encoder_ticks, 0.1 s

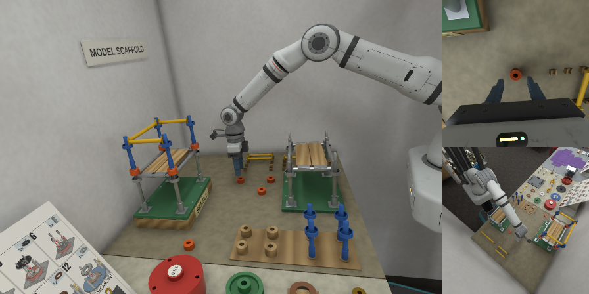R joints -3 56 74 0 50 -12, 719 34 859, 0 0 -100, 26 -96 0, 50. Torso joints 528. Base. Camera 262 864 1317, 50 -79 -35, -86 -49 -14
2014,2685,2889,2049,2621,1907,50,528,0,0,2048

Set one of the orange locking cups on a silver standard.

2015,2696,2885,2049,2613,1906,50,528,0,0,2048
